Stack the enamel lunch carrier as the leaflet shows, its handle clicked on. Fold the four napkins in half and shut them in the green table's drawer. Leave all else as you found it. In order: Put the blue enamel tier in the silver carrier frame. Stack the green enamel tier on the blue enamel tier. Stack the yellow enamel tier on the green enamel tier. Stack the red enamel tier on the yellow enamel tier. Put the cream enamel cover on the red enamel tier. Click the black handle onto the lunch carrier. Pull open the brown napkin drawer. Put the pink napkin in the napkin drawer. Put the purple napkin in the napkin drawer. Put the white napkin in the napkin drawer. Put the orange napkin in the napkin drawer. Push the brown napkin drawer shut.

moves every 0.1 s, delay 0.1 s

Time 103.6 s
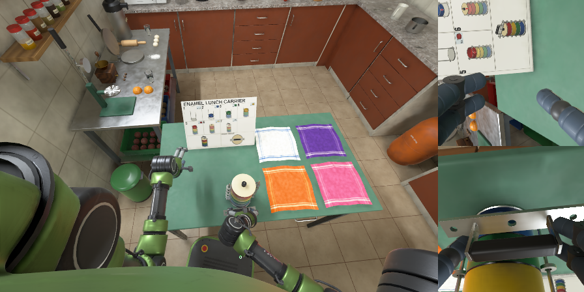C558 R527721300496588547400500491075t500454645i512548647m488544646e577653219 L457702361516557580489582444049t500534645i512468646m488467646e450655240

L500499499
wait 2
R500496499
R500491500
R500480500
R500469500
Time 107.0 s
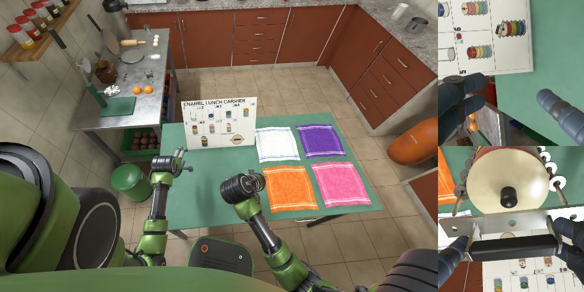C558 R530679323496589546400500491075t500454645i512548647m488544646e562656228 L457703361516557580489582444049t500534645i512468646m488467646e450655240

R500501500493502499500
R500501500492502499500
R500501500492502499500
R501501500493501499500
R501502500495501499500
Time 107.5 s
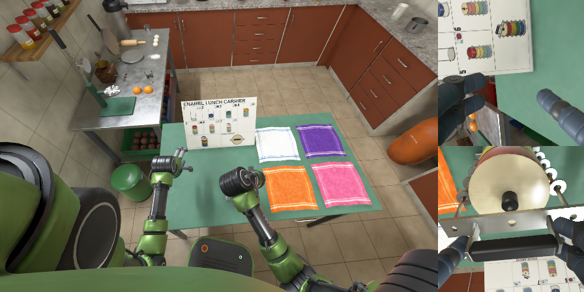C558 R530680323498593537400500493075t500454645i512548647m488544646e559656233 L457703361516557580489582444049t500534645i512468646m488467646e450655240

R501503499497500499500
hold
R500502498499500500500
hold
R500500499
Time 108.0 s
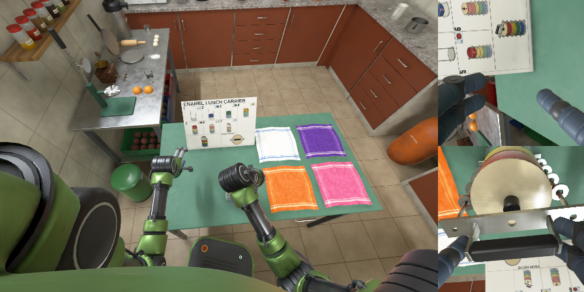C558 R530681323499594533400501493075t500454645i512548647m488544646e558656234 L457703361516557580489582444049t500534645i512468646m488467646e450655240

hold
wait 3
R500500499
R500502499
R500503500
R501504499
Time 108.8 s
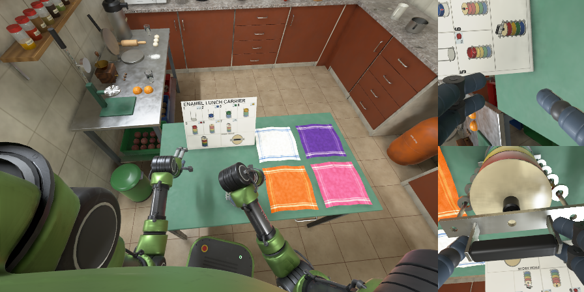C558 R530682323498594533400501494075t500454645i512548647m488544646e558656235 L457703361516557580489582444049t500534645i512468646m488467646e450655240

R501504499
R501504498
R500504499
R500504499
R500503499
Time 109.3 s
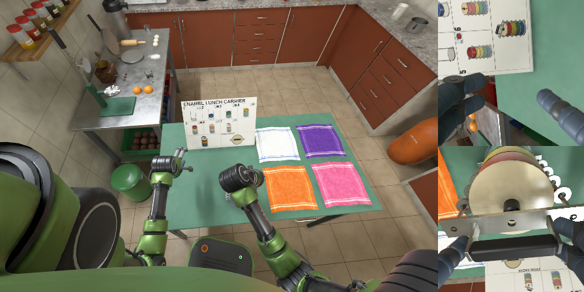C558 R530684323499594533400501494075t500454645i512548647m488544646e558656234 L457703361516557580489582444049t500534645i512468646m488467646e450655240

hold
hold
hold
R500500499t500530495i500473497m500480498
R500502499t500532494i500471497m500479498
Ri500471496
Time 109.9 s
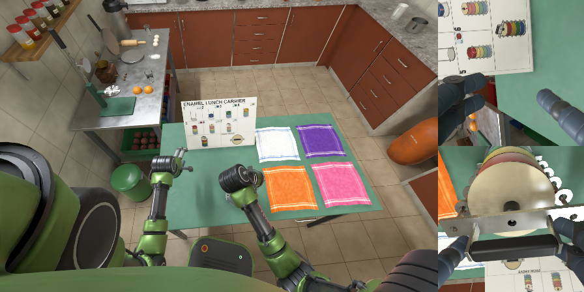C558 R530685323498594533400501494074t500454645i512548647m488543647e558656234 L457703361516557580489582444049t500534645i512468646m488467646e450655240

R500503499
R500504499
R500505499
R500506499
hold
R500507499
R500508499
hold
Ri500472498m500480497
hold
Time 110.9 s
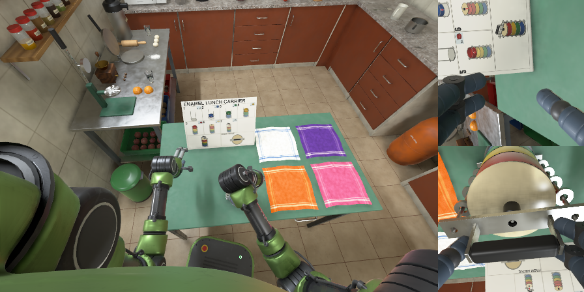C558 R530685324499594534400501494073t500455645i512549646m488540646e558656234 L457703362516557580489582444049t500534645i512468646m488467646e450655241

hold
R500508499
R500509499
R500510499
hold
R500511499
R500511499
hold
R500511499
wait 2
R500511499
hold
R500512499
hold
R500513499
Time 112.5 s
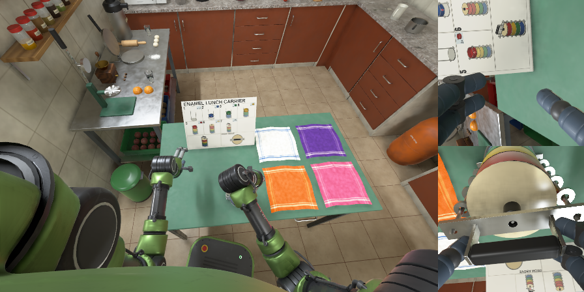C558 R535689325499594534400501495071t500455645i512549646m488537646e563659235 L462705362516557580489582444049t500534645i512468646m488467646e455658241

hold
R500514499
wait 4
Rt500539490i500465495m500479496
Rt500541489i500464495m500478496
Ri500463495m500478496
hold
R500513498
hold
R500514498
R500515499
hold
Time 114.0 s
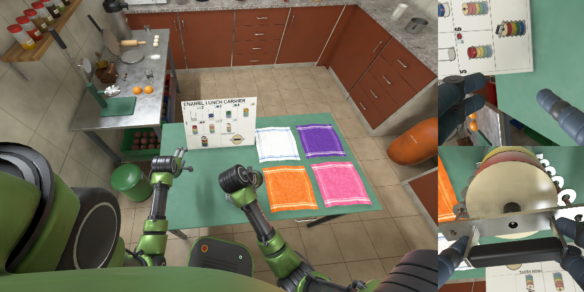C558 R535690325499594534400501495069t500456644i512549646m488535645e563659235 L462705362516557580489582444049t500534645i512468646m488467646e455658241

R500515499
R500516499
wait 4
R500517499
hold
R500518498
hold
R500519499
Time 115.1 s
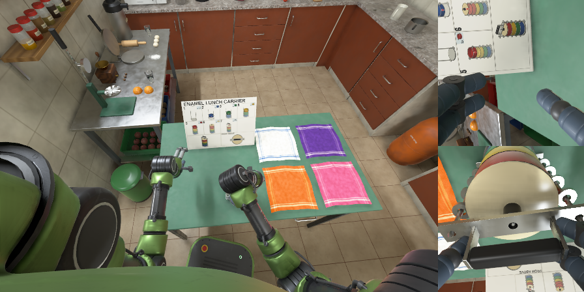C558 R535690325499594534400500495069t500456644i512549646m488535644e563659235 L462705362516557580489582444049t500534645i512468646m488467646e455658242

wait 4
Rt500538491i500466496m500482498
R500516498t500536491i500467496m500483498
R500514498t500534493i500468497m500485499
R500512498t500533493i500469497
R500509498t500533494i500470498m500486499
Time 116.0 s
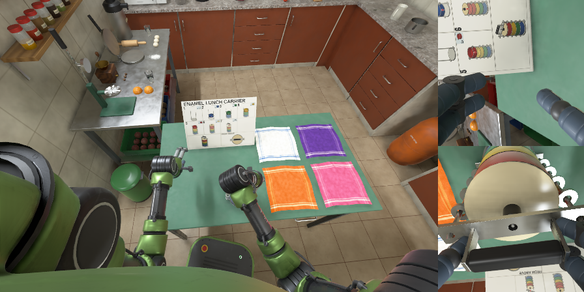C558 R535691325498594534400500495069t500455644i512549645m488535645e563659235 L462705362516557580489582444049t500534645i512468646m488467646e455658241

R500507498t500532494
R500505498
R500503498
R500501498t500531495i500471498m500486499
R500499497
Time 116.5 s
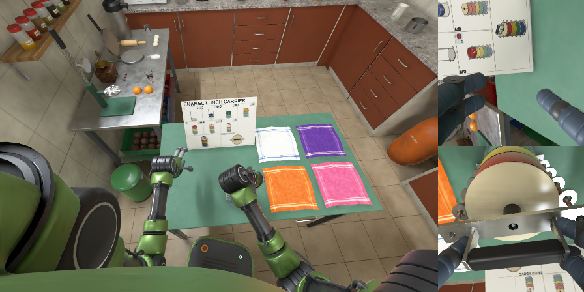C558 R530687324499594533400500494070t500456644i512550646m488535645e558656234 L457702361516557580489582444049t500534645i512468646m488467646e450655240

hold
R500499498
R500499498
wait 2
R500498498
R500497498
R500496498
R500495499
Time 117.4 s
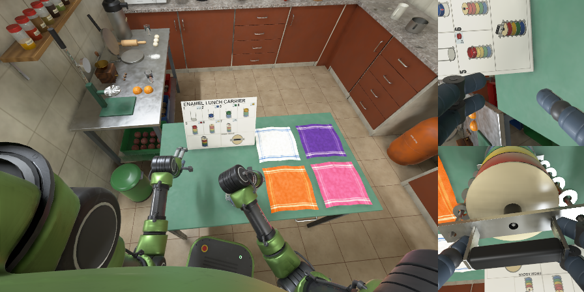C558 R530687323499595532400501494070t500456645i512550646m488535645e558656234 L457702361516557580489582444049t500534645i512468646m488467646e450655240

R500494499
R500494499
hold
hold
R500495498
hold
